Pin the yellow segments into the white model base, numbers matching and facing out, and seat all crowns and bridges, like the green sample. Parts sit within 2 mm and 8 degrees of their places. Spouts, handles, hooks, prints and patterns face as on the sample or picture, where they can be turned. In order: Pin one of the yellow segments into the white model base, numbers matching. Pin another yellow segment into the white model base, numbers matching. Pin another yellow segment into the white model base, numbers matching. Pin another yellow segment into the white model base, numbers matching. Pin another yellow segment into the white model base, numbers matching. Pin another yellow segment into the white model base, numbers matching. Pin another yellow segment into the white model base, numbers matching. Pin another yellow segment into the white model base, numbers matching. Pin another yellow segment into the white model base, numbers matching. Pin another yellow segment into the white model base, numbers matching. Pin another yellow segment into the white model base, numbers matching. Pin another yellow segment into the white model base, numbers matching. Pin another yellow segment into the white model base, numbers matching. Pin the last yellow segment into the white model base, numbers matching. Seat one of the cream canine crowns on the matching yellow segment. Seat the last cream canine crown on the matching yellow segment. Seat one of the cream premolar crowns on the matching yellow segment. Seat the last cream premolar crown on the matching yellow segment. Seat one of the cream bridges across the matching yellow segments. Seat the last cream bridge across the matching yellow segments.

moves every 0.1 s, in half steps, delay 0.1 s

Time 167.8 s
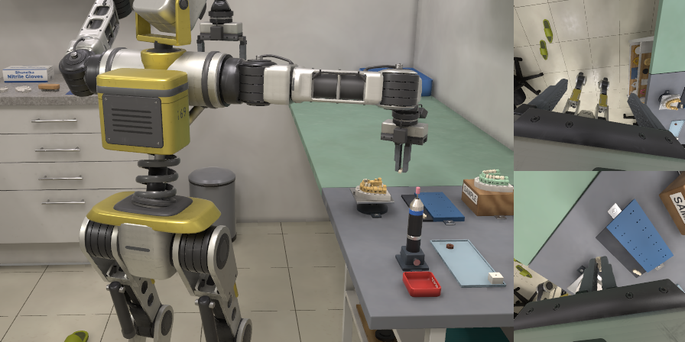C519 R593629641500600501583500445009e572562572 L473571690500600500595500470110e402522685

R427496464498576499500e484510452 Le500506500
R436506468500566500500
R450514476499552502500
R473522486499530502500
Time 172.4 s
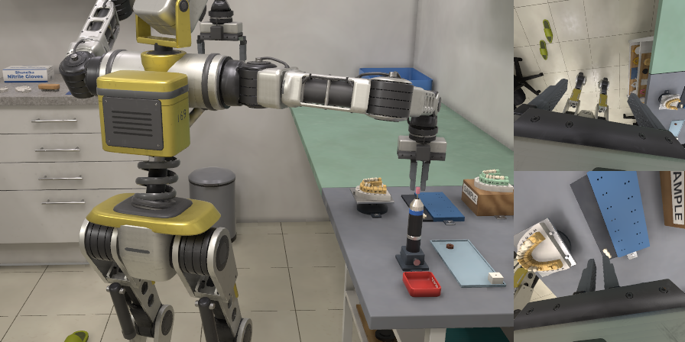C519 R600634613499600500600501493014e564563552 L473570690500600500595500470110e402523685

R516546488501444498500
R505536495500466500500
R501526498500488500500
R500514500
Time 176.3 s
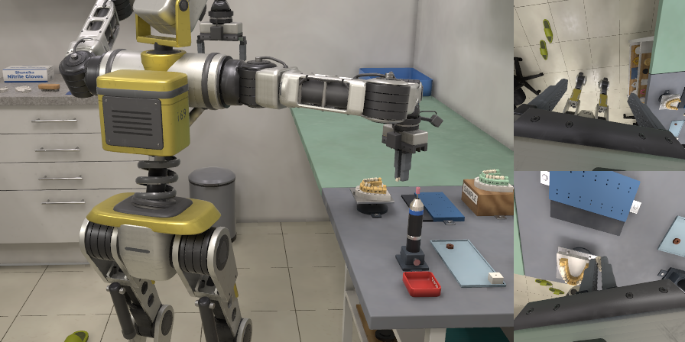C519 R587627615500600500544500410009e562562548 L473571690500600500595500470110e402523686

R445502519500582500500
R454508517499572502500
R468512512499558502500
R482518506500534500500e501506502 Le502500501
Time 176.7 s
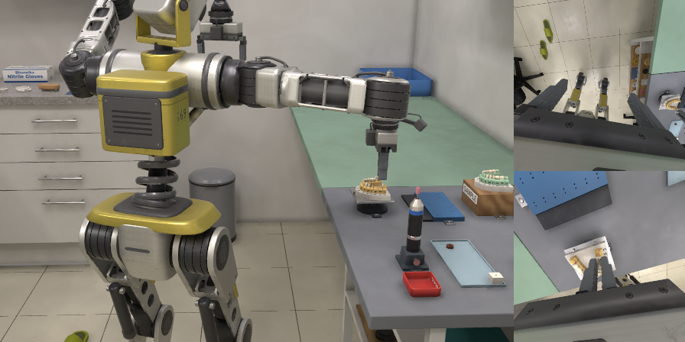C519 R576628619500600500488500401009e562562549 L473571690500600500595500470110e402523686

R493520502
R500512500
hold
hold
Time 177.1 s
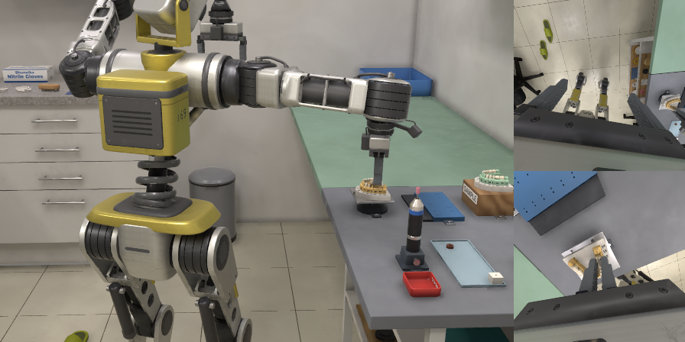C519 R575631619500600500479500402009e563562549 L473571690500600500595500470110e402523686

R500500500
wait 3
R500502500
R500506500
R500506500
R500504500
R500504500
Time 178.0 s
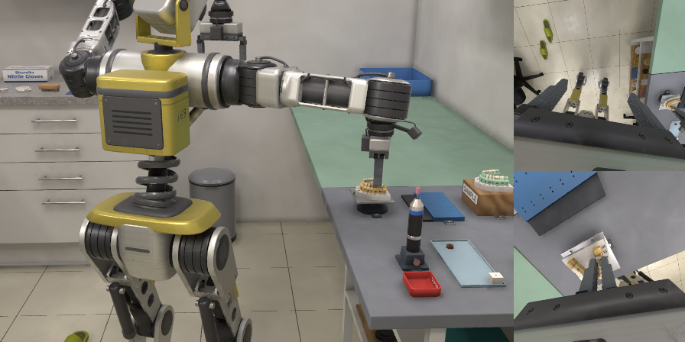C519 R575632619500600500479500402009e563562550 L473571690500600500595500470110e402523686

R500504500
R500504500
R500504500
R500506500
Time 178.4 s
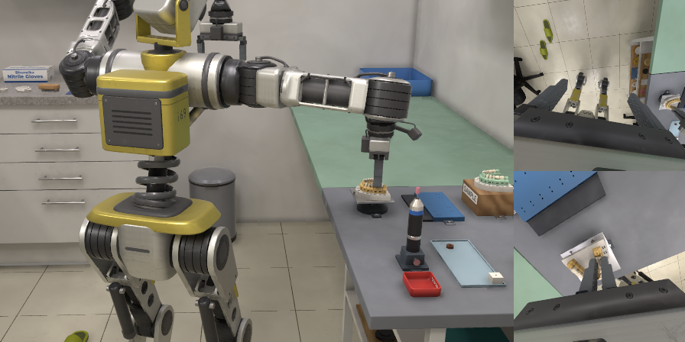C519 R575632619500600500479500402009e563562550 L473571690500600500595500470110e402523686

R500508500
R500510500
R500510500
R500510500
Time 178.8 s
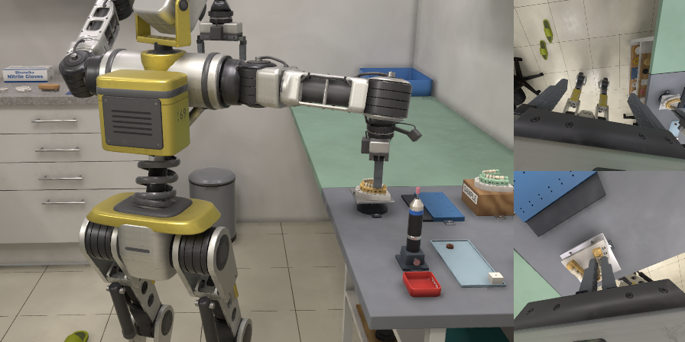C519 R575633619501600500479500402009e563562550 L473571690500600500595500470110e402523686

R500500500
hold
hold
hold
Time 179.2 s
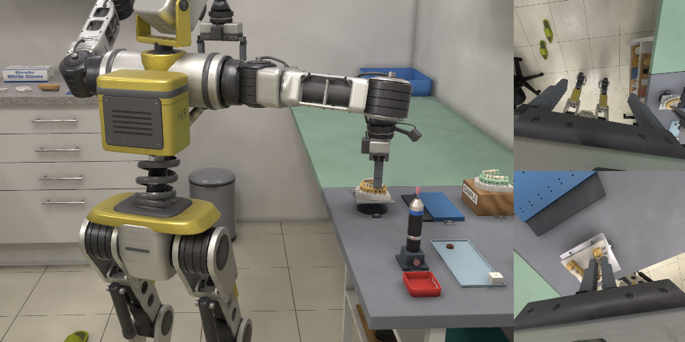C519 R575633619500600500479500402009e563562550 L474571690500600500595500470110e402523686

hold
hold
R500500500500500500505
hold
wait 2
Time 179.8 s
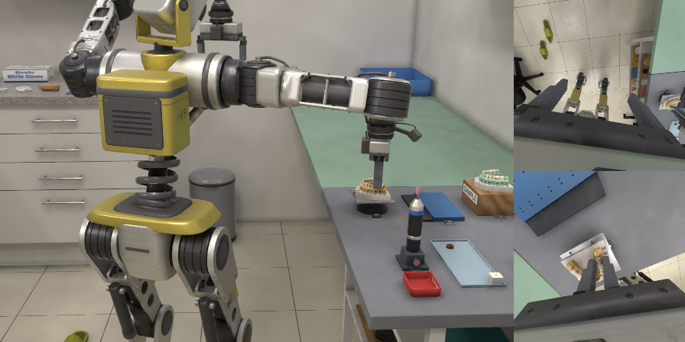C519 R575633619500600500479500402014e563562550 L473571690500600500595500470110e402523686

hold
R500488500
R500472500500500500540
R500454500500500500540
R500442500500500500532
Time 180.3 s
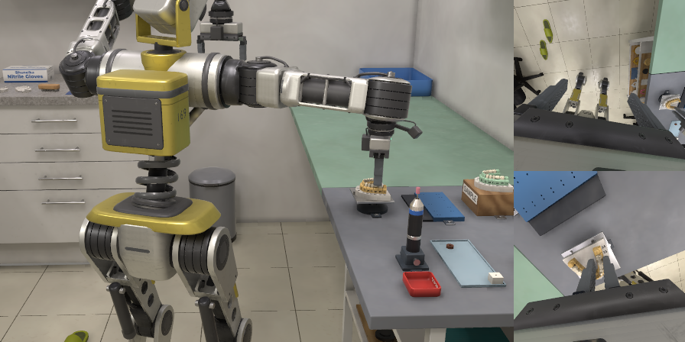C519 R575630619500600500479500402028e563562549 L473571690500600500595500470110e402523686

R500438500
R499442502
R500456500
R500472500
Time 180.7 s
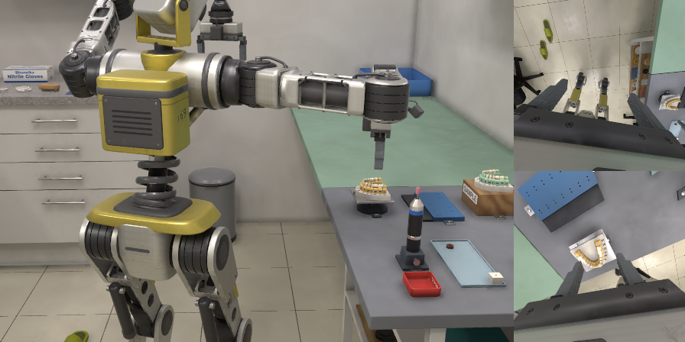C519 R575617619501600500479500402060e562562548 L473571690500600500595500470110e402523686

R500486500
hold
hold
hold
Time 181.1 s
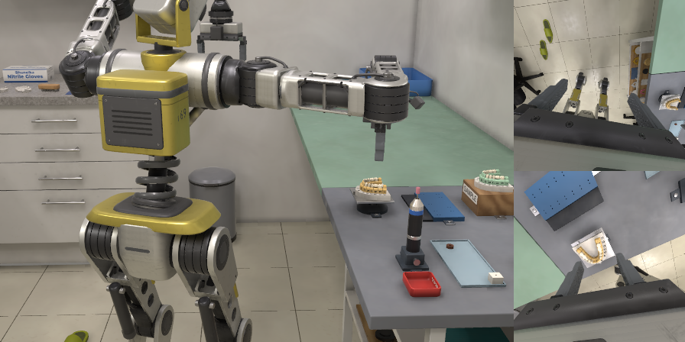C519 R575613619500600500479500402060e562562548 L473571690500600500595500470110e402523686

hold
hold
hold
hold
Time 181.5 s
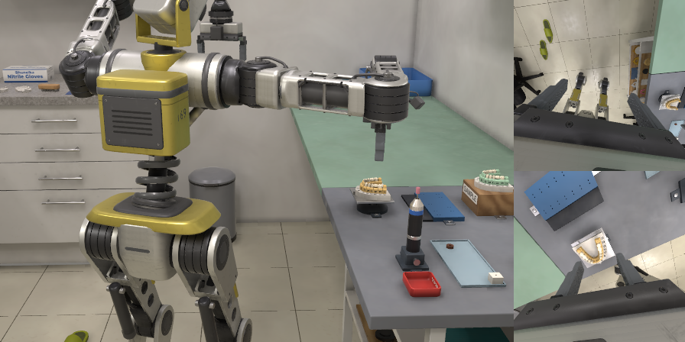C519 R575613619500600500479500402060e562562548 L473571690500600500595500470110e402523686

hold
hold
hold
hold
